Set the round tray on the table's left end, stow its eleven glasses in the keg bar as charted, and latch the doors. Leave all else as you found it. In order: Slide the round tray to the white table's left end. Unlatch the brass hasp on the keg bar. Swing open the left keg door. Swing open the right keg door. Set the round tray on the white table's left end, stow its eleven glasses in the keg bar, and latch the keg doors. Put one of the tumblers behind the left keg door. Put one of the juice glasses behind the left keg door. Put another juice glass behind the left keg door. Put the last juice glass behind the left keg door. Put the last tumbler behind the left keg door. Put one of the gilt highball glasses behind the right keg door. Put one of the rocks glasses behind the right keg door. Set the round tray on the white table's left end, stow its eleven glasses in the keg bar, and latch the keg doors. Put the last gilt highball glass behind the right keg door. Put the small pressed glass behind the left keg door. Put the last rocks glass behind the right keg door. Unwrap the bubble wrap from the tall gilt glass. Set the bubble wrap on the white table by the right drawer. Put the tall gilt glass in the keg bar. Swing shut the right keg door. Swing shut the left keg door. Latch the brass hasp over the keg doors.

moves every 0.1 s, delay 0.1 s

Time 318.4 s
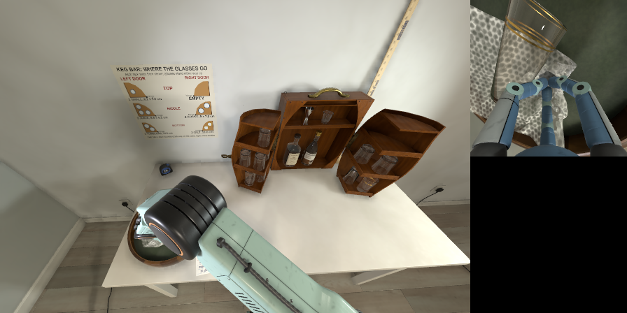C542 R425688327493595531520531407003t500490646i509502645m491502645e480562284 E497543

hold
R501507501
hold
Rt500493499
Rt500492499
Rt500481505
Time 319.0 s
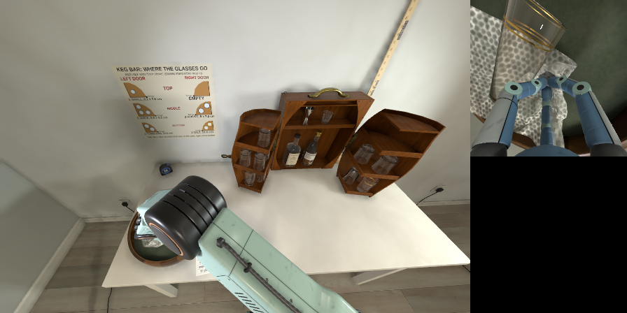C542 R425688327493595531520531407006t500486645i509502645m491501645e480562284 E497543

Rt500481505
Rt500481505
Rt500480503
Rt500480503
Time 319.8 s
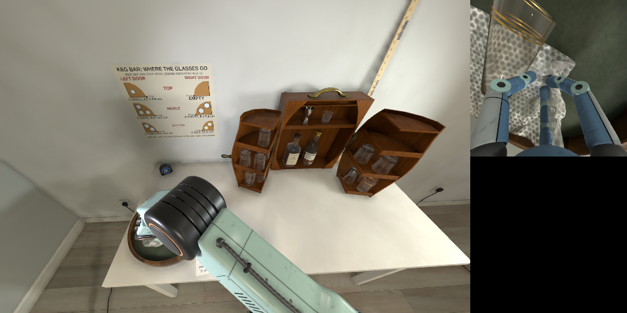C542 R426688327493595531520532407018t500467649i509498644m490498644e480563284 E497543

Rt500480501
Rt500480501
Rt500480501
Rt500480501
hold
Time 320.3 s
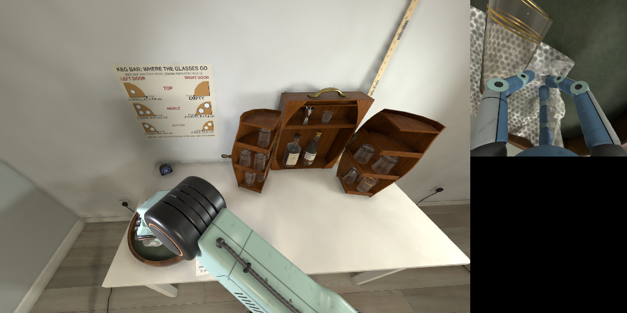C542 R426689327493595531520532407020t500465649i508497644m490496644e480563284 E497543

Rt500480501
hold
Rt500480500
hold
Rt500480500
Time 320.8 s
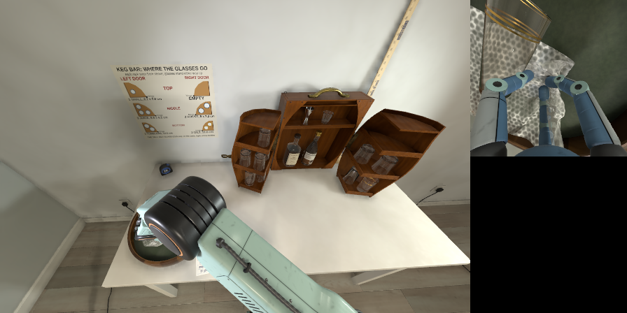C542 R426689327493595531519532407021t500463648i508497644m490496644e480563284 E497543

Rt500480500
hold
Rt500480500
hold
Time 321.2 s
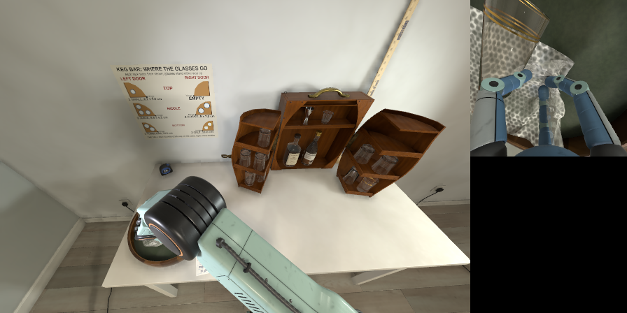C542 R426689327493595531519532407023t500461647i508497644m490496643e480563284 E497543

Rt500480500
hold
Rt500480499
hold
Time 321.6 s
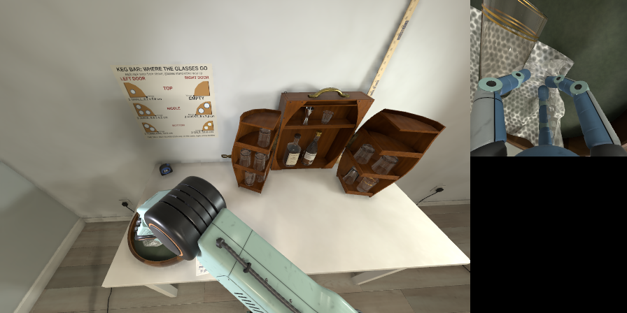C542 R426689327493595531519532407025t500458647i508497644m490495643e480563284 E497543

Rt500480499
hold
Rt500481499
Rt500481499
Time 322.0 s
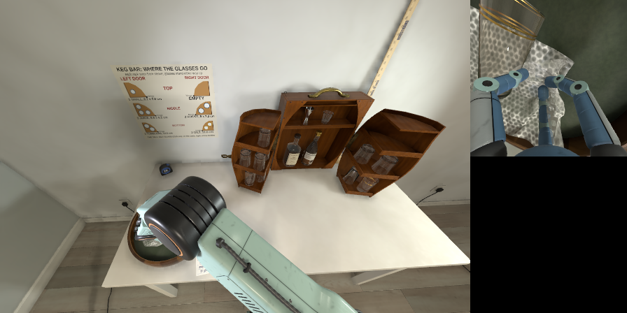C542 R426689327493595531519532407027t500455646i508497643m490495643e480563284 E497543

hold
Rt500483499
hold
Rt500485500
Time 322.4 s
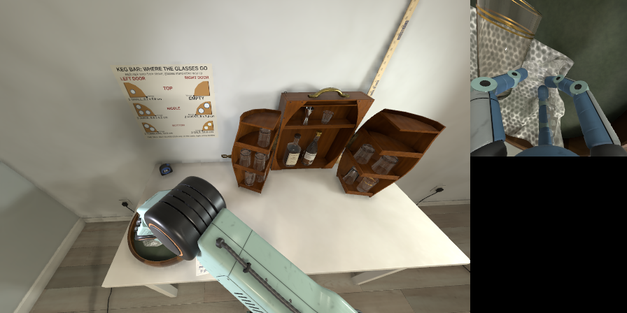C542 R426689327493595531519532407028t500454645i508496643m490495643e480563284 E497543

Rt500493501
hold
hold
R500504500t500491501
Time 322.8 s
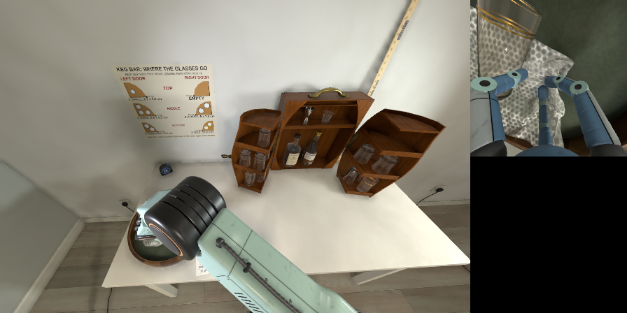C542 R426689327493595531519532407027t500455645i508497643m490495643e480563284 E497543

Rt500489501
Rt500488501
Rt500487500
Rt500485500
Rt500484500
Rt500483499
hold
Rt500483499
Rt500485500
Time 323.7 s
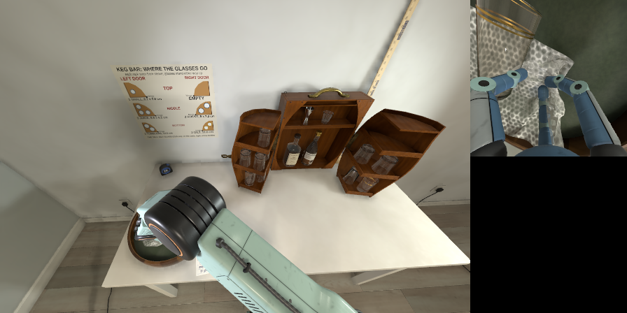C542 R426689327493595531519532407028t500454644i508496643m490495643e480563284 E497543

R500504501498500499500t500486500
R500504501496500499500t500488501
R501504501495500499500t500490501
R500504501494500499500t500491501
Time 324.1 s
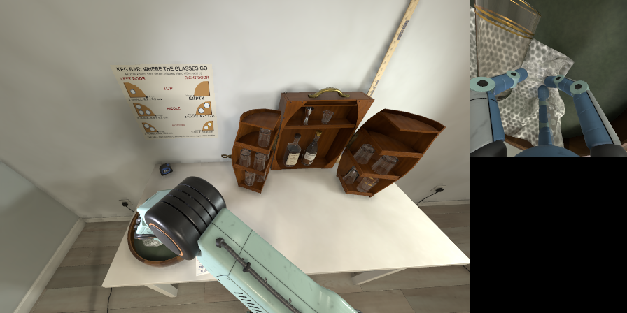C542 R426689327494595529519530406028t500454644i508497643m490495643e480563285 E497543

R500505502494499499500t500493501
R500505501493499498500t500494502
R500505501493499498500t500494502
R500506501493499498500
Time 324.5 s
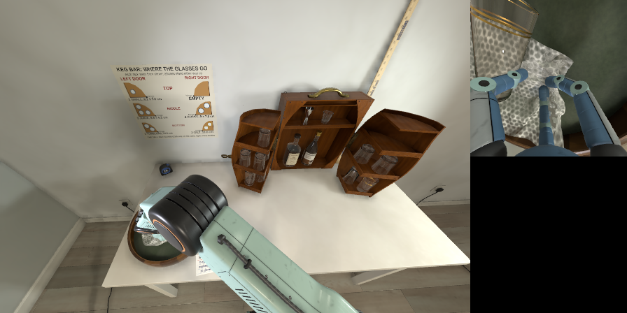C542 R425688328495597523519524405026t500456644i509498644m490497644e480564286 E497543

R501506501493500498500t500490502
R500506501493500498500t500487501
R500507501492499498500t500484500
R500507502492499499500t500481499
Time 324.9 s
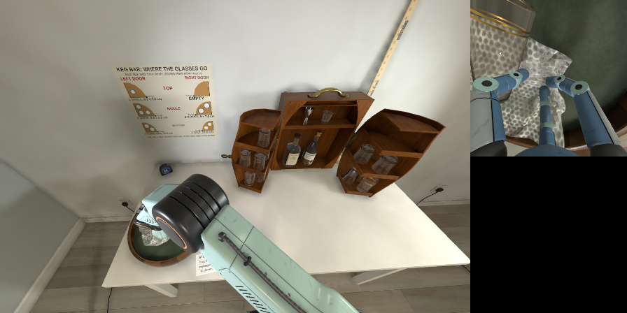C542 R425688327497598517519517403026t500455645i509498644m490498644e481565288 E497543

R500507502493499499500t500481499
Rt500482499
Rt500485500
Rt500488500
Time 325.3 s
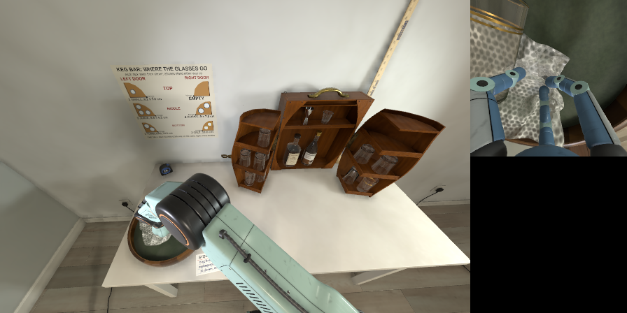C542 R425688328497599513520513403030t500451644i508498644m490497644e481566289 E497543

Rt500491501
Rt500493501
Rt500495502
Rt500496502
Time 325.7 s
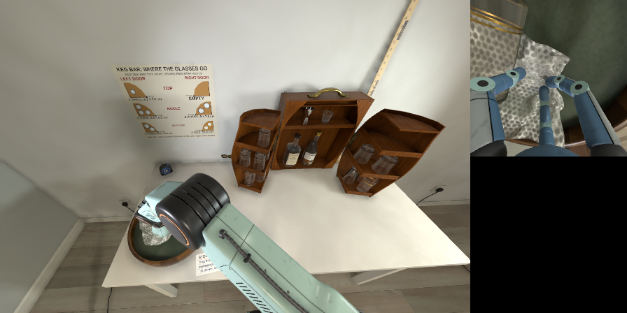C542 R425688328497599513520513403028t500452645i508498644m490497644e481566289 E497543

Rt500495502
Rt500491501
Rt500487500
Rt500483499
Rt500481499
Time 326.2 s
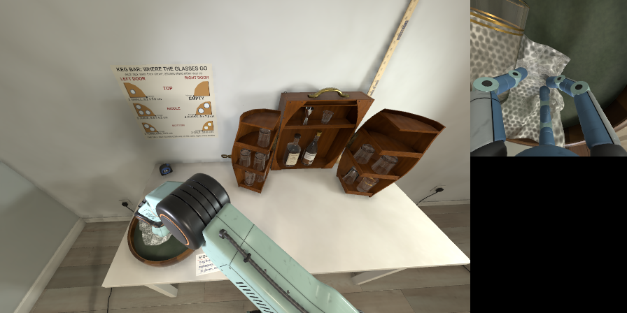C542 R425688328497599512520513403028t500453646i508498644m490498644e481566289 E497543

Rt500481499
Rt500481498
Rt500481498
Rt500481498
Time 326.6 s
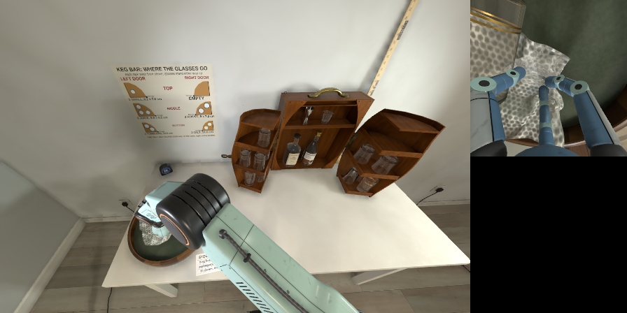C542 R425688328497599512520513403030t500450645i508497643m490496643e481566289 E497543

Rt500483498
Rt500485499
Rt500487500
Rt500491500
Rt500493501
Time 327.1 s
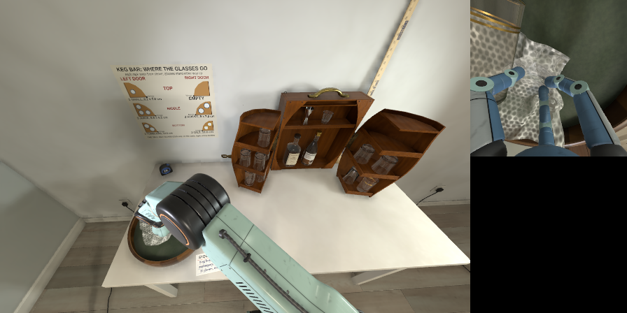C542 R425688328497599512520512403030t500450645i508497643m490496643e481566289 E497543

Rt500507503
Rt500509503
hold
Rt500505501
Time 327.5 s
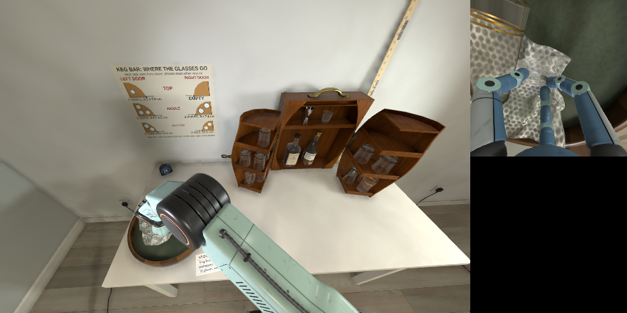C542 R425688328497599512520512403024t500458648i508500644m490499644e481566289 E497543

Rt500505501
Rt500505501
Rt500505501
Rt500505501
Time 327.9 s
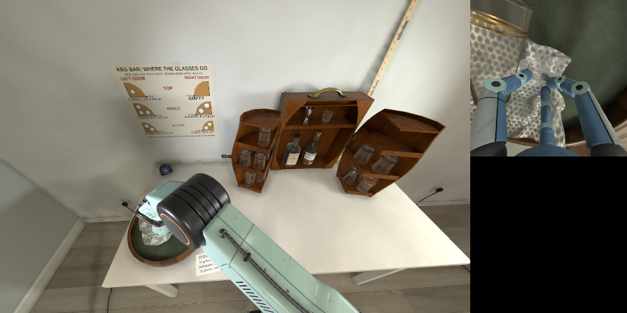C542 R425688328497599511520512403021t500462649i508500644m490500645e481566289 E497543

Rt500506501
Rt500506501
Rt500507500
Rt500507500
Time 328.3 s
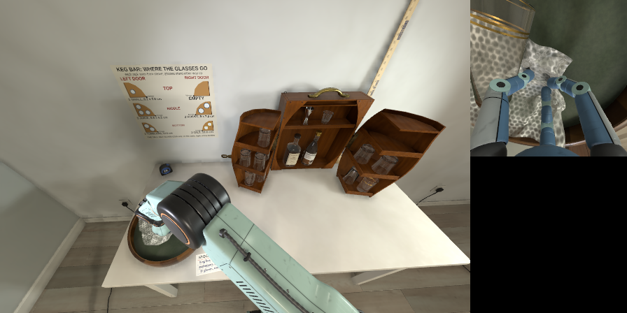C542 R425688328497599511520512403019t500465651i508501644m490501645e481566289 E497543

Rt500508500
Rt500508500
Rt500508500
Rt500508500
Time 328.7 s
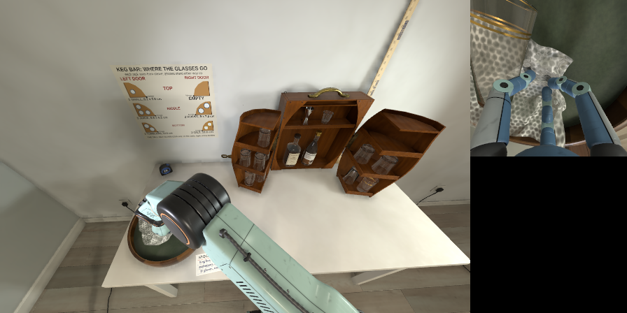C542 R425688328497599512520512403018t500467652i508503645m490502645e481566289 E497543

R502505497t500509500
R503498496
R502490496t500508500
R501481498
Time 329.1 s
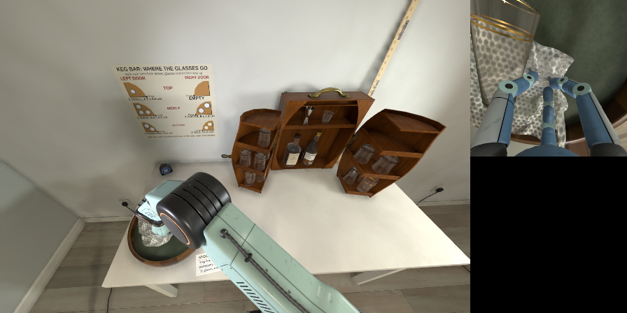C543 R426686327498599511520511403015t500474652i509505646m490505646e482564288 E497543

R500475502t500502500
R499474506497499499500
R497475512494497498500
R496479518491496496500
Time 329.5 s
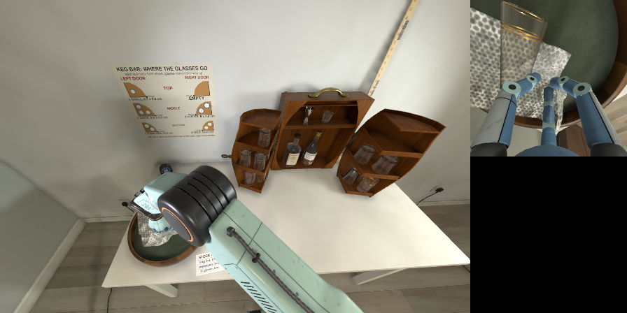C542 R426675329499600507522507403015t500476652i510506646m490506646e485560289 E497543

R496481522489494496500
R495483523487493496500
R495485521487493497500
R497487518488494497500
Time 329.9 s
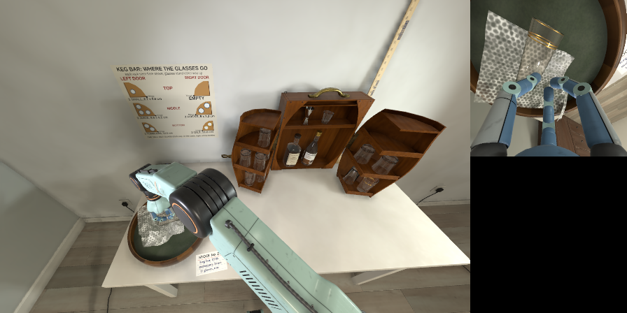C543 R424667338505599489531488406015t500476652i510506647m490506646e484572296 E497543

R499490514491495498500
R500495507
hold
R500500499500500500500
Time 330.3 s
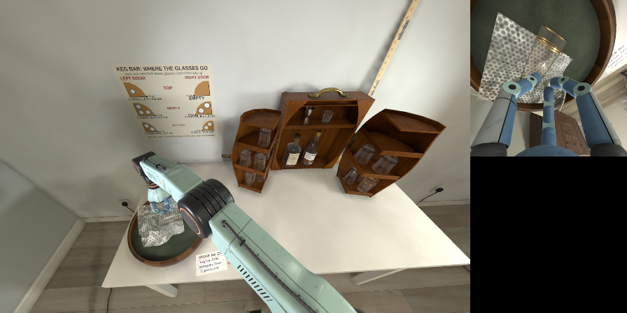C543 R423664342507598481535480408015t500476652i510506647m490506646e483583299 E497543

hold
R500501499500505499500t500492494i507504488m493504488
R501501497502518499500t500493488i508504486m492504486
R502501495504528498500t500493482m493504489
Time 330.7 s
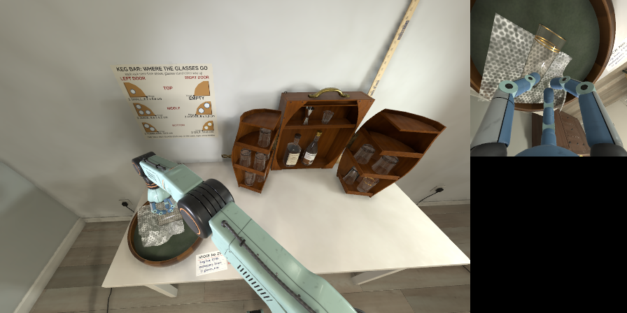C543 R424664341506598481524480405022t500471646i513507637m487507636e484580299 E497543

R503500495505533498500
R503501494504533498500t500503492
R502500494504533498500t500504498
R502500494504533498500t500505499
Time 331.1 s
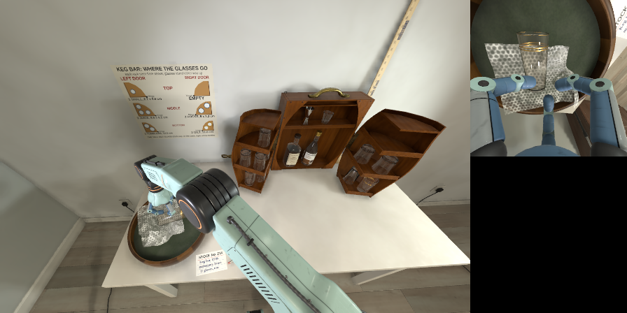C543 R425665339501599486475487404029t500472633i517510633m483510633e486569297 E497543

R502500494505532498500t500506500
R503500494504532498500t500507500
R503501494504533498500t500503499i497499499m503499499
R502501495504534498500t500502500i499500500m500501500
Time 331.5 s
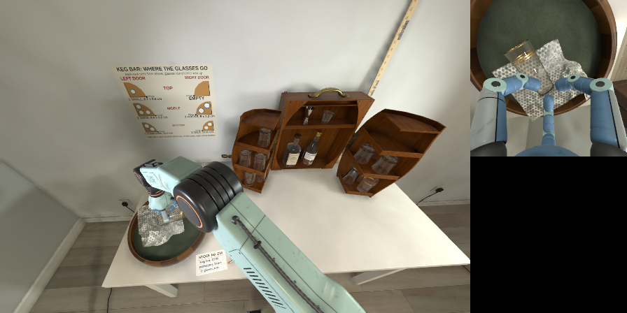C542 R426665336499600493432494427024t500479633i517510632m483510632e488562294 E497543

R502500494504533498500t500501500i500501500m499500500
R502500494504533499500i501501500
R502501494503533500500m499500500
R503501495502533502500
